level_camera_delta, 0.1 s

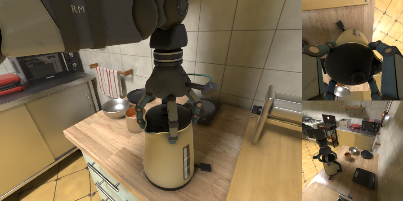R 31 228 302, 0 100 0, -100 0 -5, 112, tips 0 -65 147, 60 0 147, 1 64 147, -68 0 147. Base. Camera 410, -3 48 88, 100 6 0

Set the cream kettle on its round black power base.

R500491502500500500485t500532496i454500489m500453491r547501494 B500500500
